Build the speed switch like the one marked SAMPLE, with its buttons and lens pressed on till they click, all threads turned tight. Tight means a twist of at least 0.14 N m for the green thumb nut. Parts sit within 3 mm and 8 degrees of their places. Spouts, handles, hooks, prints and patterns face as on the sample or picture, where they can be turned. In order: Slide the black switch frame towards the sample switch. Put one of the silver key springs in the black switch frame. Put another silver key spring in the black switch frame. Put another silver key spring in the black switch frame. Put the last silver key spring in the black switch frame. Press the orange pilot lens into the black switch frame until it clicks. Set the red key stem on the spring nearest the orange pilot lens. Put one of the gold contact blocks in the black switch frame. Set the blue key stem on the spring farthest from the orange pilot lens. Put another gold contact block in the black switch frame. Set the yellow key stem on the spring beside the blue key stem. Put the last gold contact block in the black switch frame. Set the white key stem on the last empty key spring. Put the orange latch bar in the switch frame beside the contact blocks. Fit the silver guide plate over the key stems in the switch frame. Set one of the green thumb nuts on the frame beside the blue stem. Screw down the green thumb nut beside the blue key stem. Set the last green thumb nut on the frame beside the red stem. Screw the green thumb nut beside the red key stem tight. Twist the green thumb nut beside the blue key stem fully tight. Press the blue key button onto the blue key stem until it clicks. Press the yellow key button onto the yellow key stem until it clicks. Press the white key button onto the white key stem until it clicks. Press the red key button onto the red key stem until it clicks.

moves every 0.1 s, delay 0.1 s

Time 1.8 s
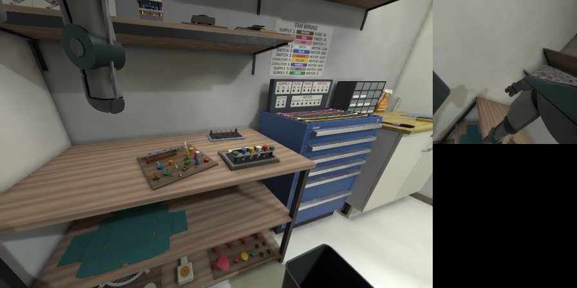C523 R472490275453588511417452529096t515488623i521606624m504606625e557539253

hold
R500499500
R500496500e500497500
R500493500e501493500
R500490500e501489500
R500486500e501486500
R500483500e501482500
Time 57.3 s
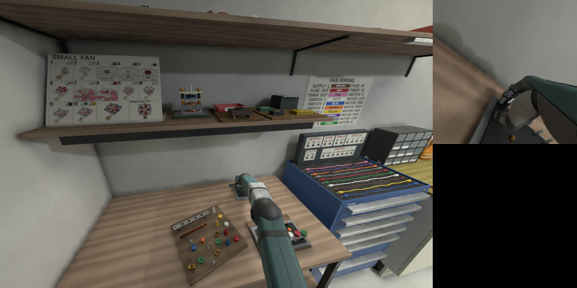C523 R538672463500598519501481598025t516531623i522568625m504573625e542600340

R499500503499500500500t499500501i498504501m501500500
R497500503498500500500t500505499i500495500m500499500
R497501502498500500500t501512497i500490499m500498500
R497501500498500500500t501515495i500487497m500496499
R497499497i500490497m500496499
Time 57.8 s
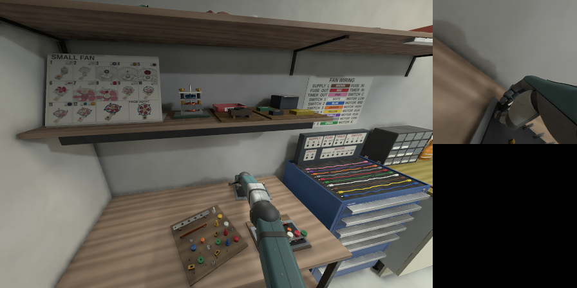C523 R538673464500599516500484599018t516536622i520566625m504570624e541604341

R497500494t499488503i501503501m500497501
R497500492500499500500i501506502m500496501
R497500491i501508503m500493500
R497501491i500502501m500489498
R496502491m501485497
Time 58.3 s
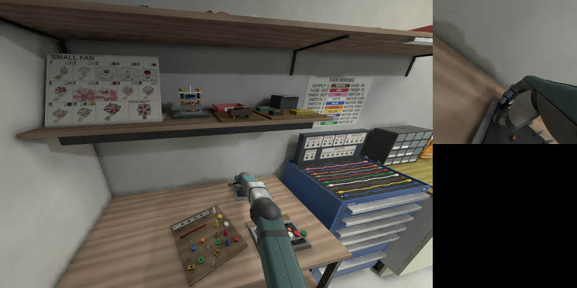C523 R537672461500599516500484599031t515527624i521568626m503578628e541599340

R496502491m502482496
R496502492m502477494
Rm503473493
Rm503470491
Rm503468490
Rm502465488
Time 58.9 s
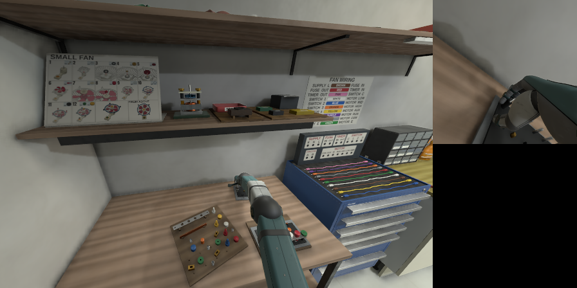C523 R536672460500599517500483599034t515526625i521568626m503583629e540596339

Rm502463486
Rm502461484
Rm503459482
Rm503460481
Rm505461481
Rm506463481
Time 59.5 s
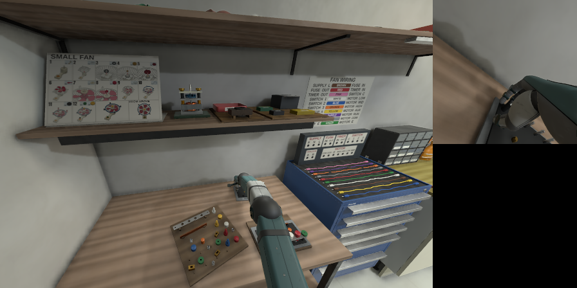C523 R536672460500599517499483599030t515526625i521568626m500574627e540596338

hold
hold
hold
hold
Rt499500500
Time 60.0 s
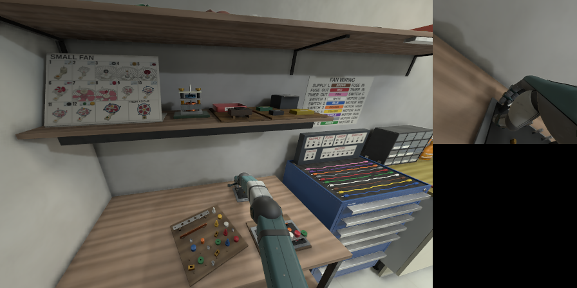C523 R536672460500599516500484599026t516526625i521568626m506567625e540596339

R499501494
R499501492
R499501491m499474484
R499501490t500500499
R500501490
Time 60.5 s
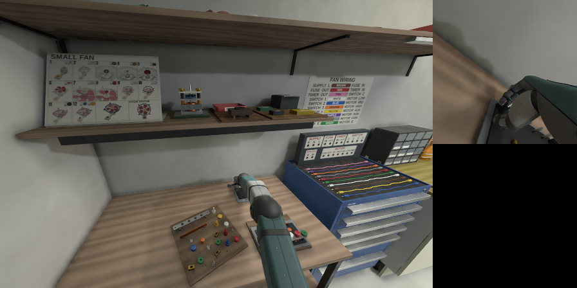C523 R535672459500599516499484599025t514527624i521568626m505565624e540595338

Rm501475485
hold
Rt500500501
R501500495m498477487
Rt499500501m497478488
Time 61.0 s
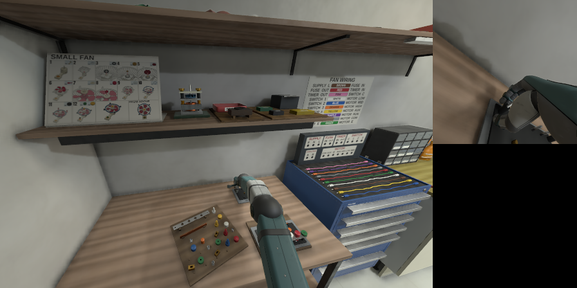C523 R535672458500599516499484599024t515526624i521567626m508563623e540594338

Rm497480489
hold
Rm497482490
R501501496m503486492
R499501494t499499500m503492496
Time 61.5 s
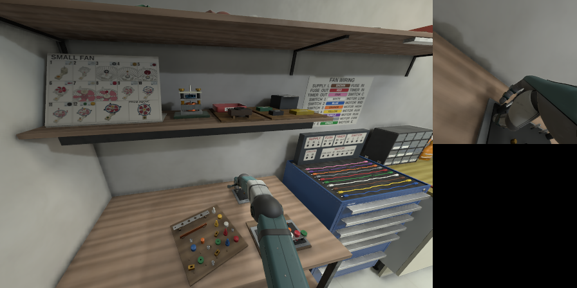C523 R535672457499599515500485599017t516528624i521567626m502552618e540593338

R497501493t499498500m502498498
R496501492500499499500m501500500
R495501492t500498500m501503501
R495501494t500498500i500496499m501505502
R495501495i500494499m501505503
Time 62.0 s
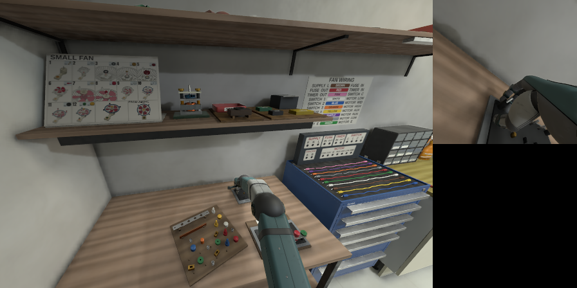C523 R535672454500599516499484599023t515526624i522573626m504556620e540590337

Rt501500500i499492498m502506503
Rt500501500i499490498m502507504
Ri499488497m502508504
Ri499486497m502509505
R494501499i498485497m502511505
Ri498484496m502511504
Rt500498500m502514504
R493502500i498484496m502516504
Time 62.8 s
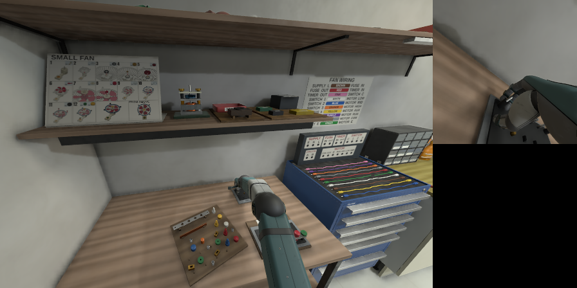C523 R536672454500599516500484599027t515526624i522574626m504561624e540589336

R493500501500499500500i498483495m502516503
R492494502i498483495m502514502
R495486502
R500474502i499500500m498495499
R501470501i500509503m498491498
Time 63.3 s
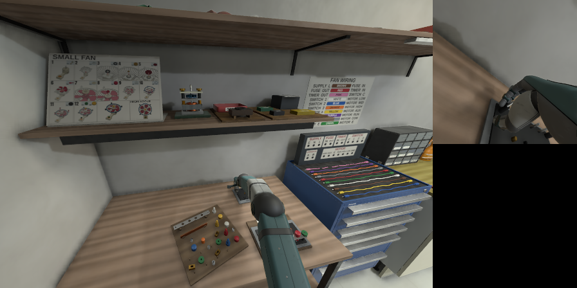C523 R535669455500599516499484599029t515525624i520557621m506579627e540589336

R500473500i501511504
R500482500i501509503
R500491501
hold
R499500500
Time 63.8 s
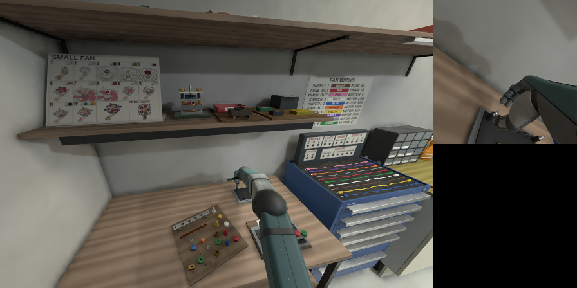C523 R535658456500599516499484599030t515525624i521569625m504570625e540585334

hold
B501500500
B508500500
R500500500 B516500500
B518500500
B511500500
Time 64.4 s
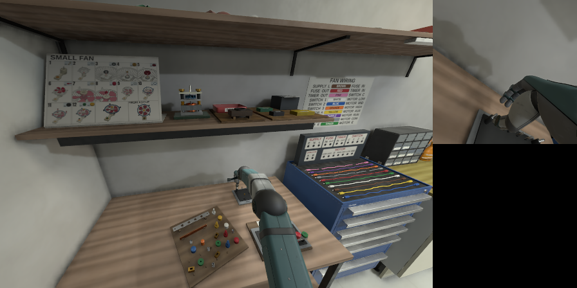C522 R534658456500599516499484599030t515525624i521569626m504570625e540584335

hold
hold
hold
hold
hold
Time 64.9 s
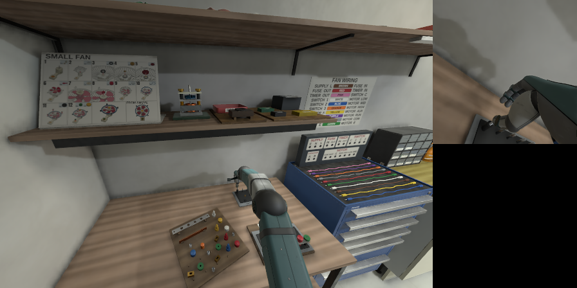C523 R534658456500599516499484599030t515525624i521569626m504570625e540584334

hold
R510500502500501499500t501503500i500497500
R522500504501501498500t501510498i500493498m500497499
R534500505501502497500t501504499i500497499m500499500
R542500507501503497500t501510497i500493498m500496499
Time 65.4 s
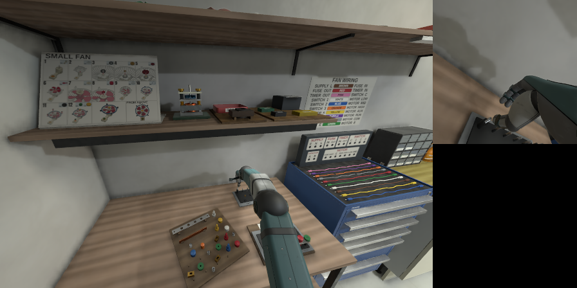C523 R539658456501599516499484599026t515528624i521566625m504569625e542585335

R547500508501503496500t499495501i500503501m500499501
R549501508501503496500
R549500508501503496500t499493502
R549500508501503496500
R549501508501503496500
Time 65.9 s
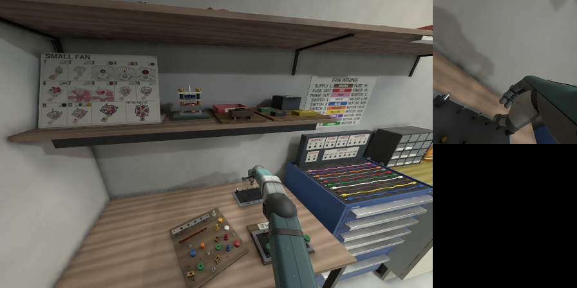C523 R563658461509598518504482598025t515527624i521567625m504567625e551592337

R547505508501503496500
R535518506501502497500
R520530503501501498500
R509530501
R503522501
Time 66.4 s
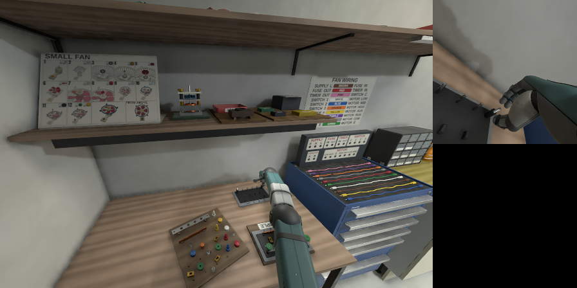C523 R584665464515597518507481598026t515526624i521567625m504567625e559607340

R501513500
R500507500
hold
hold
hold
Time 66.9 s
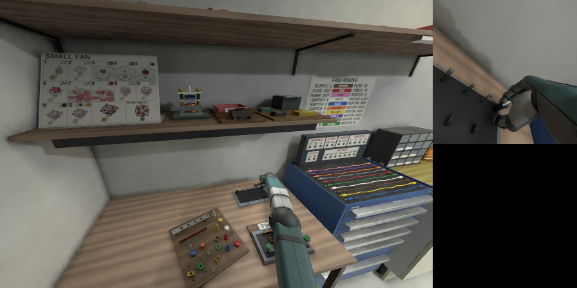C523 R584672464515597519507480598026t515526624i521567625m504567625e559611341

hold
Rt501500500
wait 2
R499501498499500500500
R498502495498500500500t501500500
R498502494498500500500
R499501493498500500500
R500501492498500500500
R500501491t501498501
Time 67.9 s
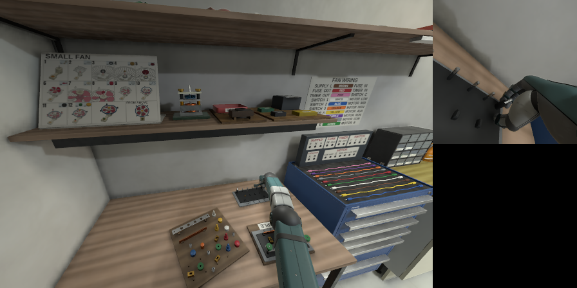C523 R584672462515598516506483598026t515528624i521570626m504567625e559607340

R500500491498500500500t500497501i500493499
R500501490i500489499
R501501490498500500500i500485498
R501501489498500500500t500501500i499488498m500499500
R502501488497500500500t501513497i499481497m500496499
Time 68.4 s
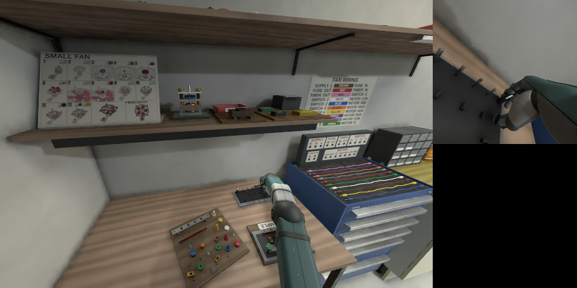C523 R584672458515598514506485599035t516526625i522583627m504567625e559601338

R503501487t502526491i498470494m500492497
R504500487498500500500t504535484i498458491m500488495
R504500486498500500500i497456491
R504500484497500500500t501513494
R503500484t499501501
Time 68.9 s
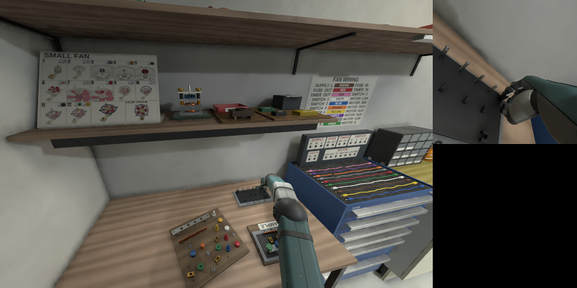C523 R585672453516598511506488599000t519558612i524589626m504556621e559596336

R503500485498500500500t499495504i497459491m500501500
R502500487498500500500t499493504i498463493m500502501
R501500489t497466512i499479499m500513505
R500500490t497469511i500476499
R500500492499499500500i499472497
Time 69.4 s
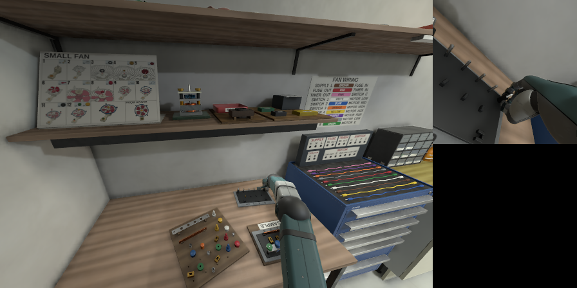C523 R587672450516598509506490599006t517551617i522586626m504558622e560593335

Ri499466496
Ri498461494
R499501495499500500500i498458492
R499502494i497455490
Ri498454488
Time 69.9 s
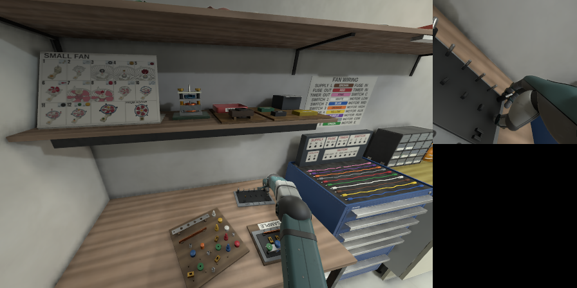C523 R587672449516598509506490599035t515527625i522586627m504567625e560592335

Ri498454486
Ri498455485
Ri493457484
Ri492459484
hold
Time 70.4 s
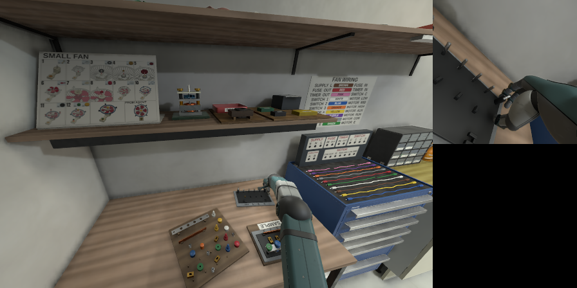C523 R588672449516598509507489599030t515526625i525575627m504567625e560592334

hold
hold
hold
hold
hold
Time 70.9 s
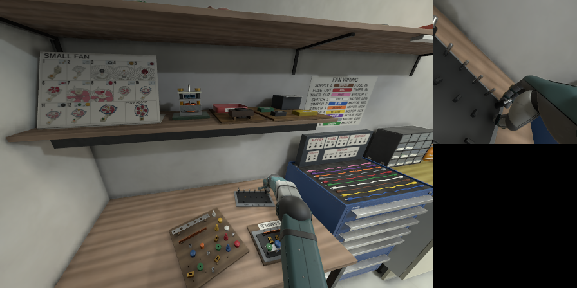C523 R587672449516598509506490599026t515527625i521567625m504567625e560592335

hold
Ri499472487
Ri499474488
Ri499476489
Ri498478489
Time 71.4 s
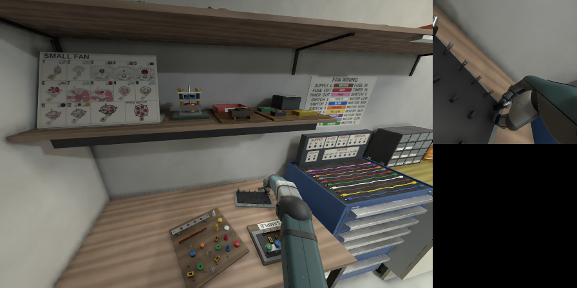C523 R587672449516598509506490599023t515527625i522561624m504567625e560592335

R495500495i497480490
R498499492498500500500i499482491
R500499488i501484493
R499499486498500500500i499484493
R501499485497500500500i500481493
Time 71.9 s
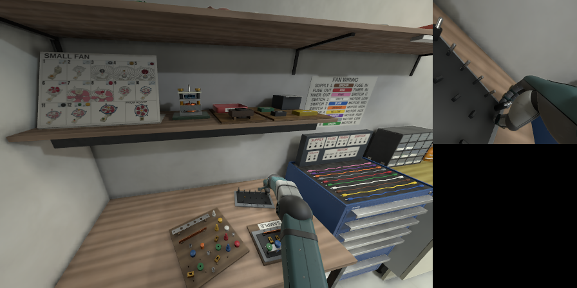C523 R587672447516598507506492599024t515527625i519564624m504567625e560590334

R503500484
R503500484498501500500i500476492
R504500485497501500500
R504501486i502471491
R502501488i500469490
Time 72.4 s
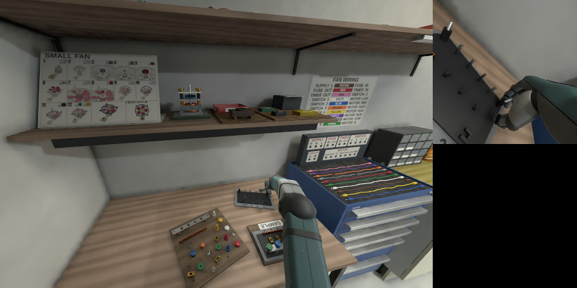C523 R588671442516599505507494600029t515527625i520574626m504567625e561586332

R501501490498500500500i499468489
Ri498467488
R501501493i500466488
R501501493i500466487
hold
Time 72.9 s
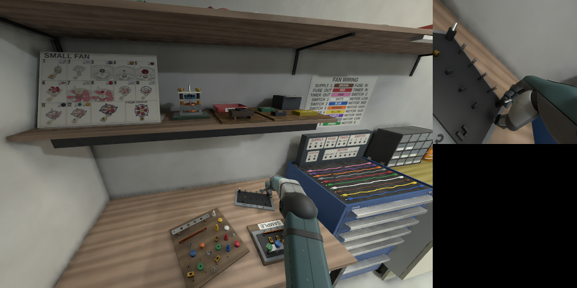C523 R589672441516599503507495600028t515527625i521571626m504567625e561585331

hold
Ri487475488
Ri496495496
Ri500518509
Ri500523512
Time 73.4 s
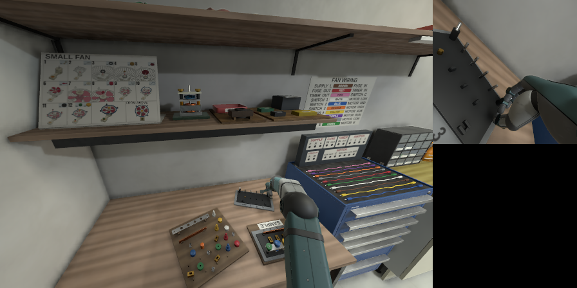C523 R588672440516599502507496600011t515527625i520538613m504567625e560584332

R503494501i500527511
R502491503i500534510
R502489504i502534508
R504485504i502534506
R504482505i502532504m500497499
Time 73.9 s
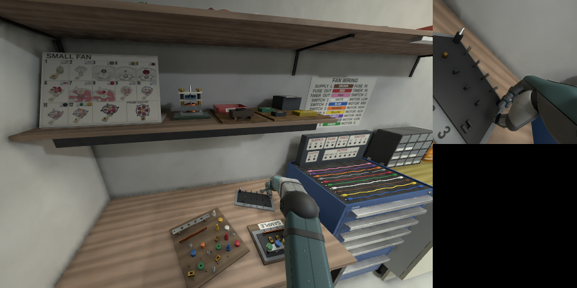C523 R588670439516599502506497600021t515527625i521555623m504570626e561582331

R503482505i501530502
R504488504i500523500
R503494501i499497500
Ri499483500
Ri499481499
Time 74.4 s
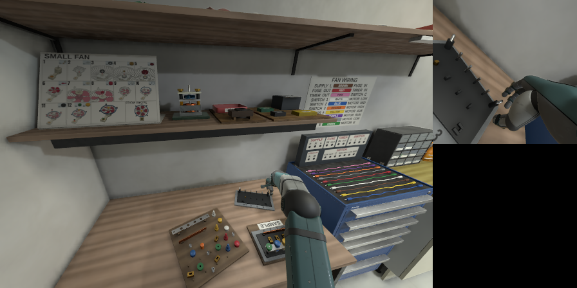C523 R588663440516599502507496600036t515526625i522588626m504567625e560581330

Ri499487499
Ri499490499
R500500499i499490498
Ri499489498
Ri500488497
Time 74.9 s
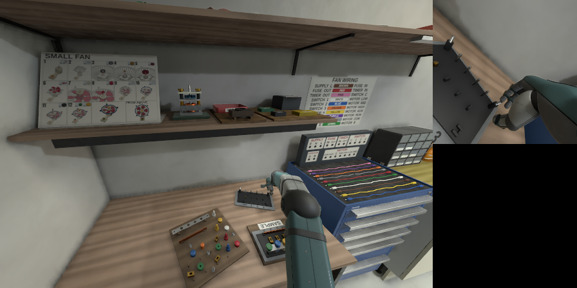C523 R589663440516599503507496600029t515526625i521573626m504567625e560581329

Ri500489498
Ri500490498
R501499499i499491498e500497500
R500492498e500490500
R500484498e500483500
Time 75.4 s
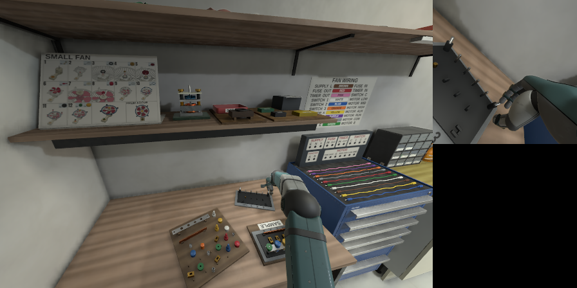C523 R589663440516599503507496600025t515527625i521567625m504567625e560581329

R500477499i501500500e500479499
R500474500i501506502e500478499
R500478500e500480500
R500481500i500504501e500481500
R500482500i500502500e500481501
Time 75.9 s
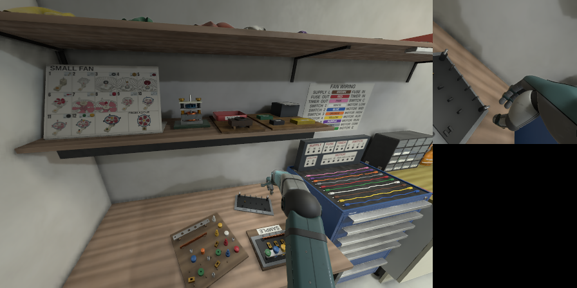C523 R589661440516599502507496600025t515527625i521566625m504567625e560581329

R500480500e500480500
R500480500e500480500
R500479500e500480500
R500480500e500481500
R500482500e500482500
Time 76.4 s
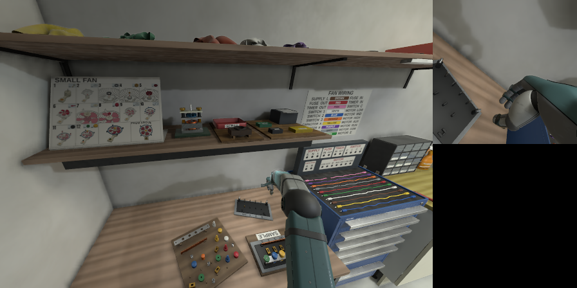C523 R589661440516599502507496600026t515527625i521567625m504567625e560581329

R500483500e500482501
R500482500e500481501
R500484500e500482501
R500490500e501486502
hold
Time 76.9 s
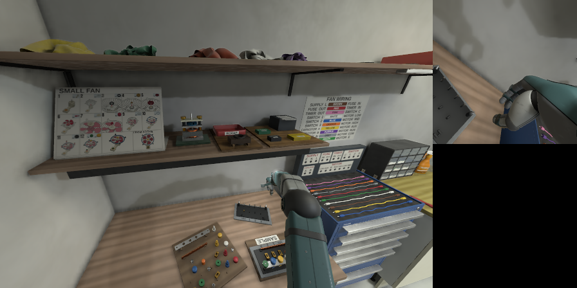C523 R589662440516599503507496600026t515527625i521567625m504567625e560581329

hold
hold
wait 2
Rt500499500i500501500
Rt500493501i499509502m501494495
Rt500480502i497522502m501482481
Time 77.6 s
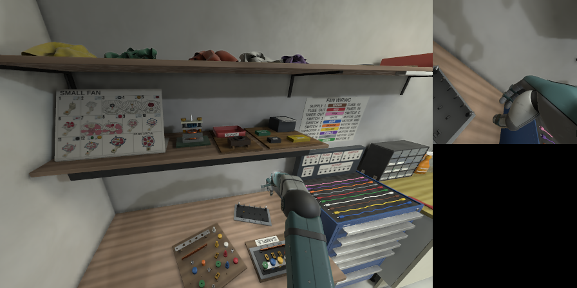C523 R589663440516599502507496600026t515527625i521567625m504567625e560581330

Rt500469500i495529500m502476462
Rt500469497i495529496m502483460
Rt500479496m501495470
Rm500501485
hold
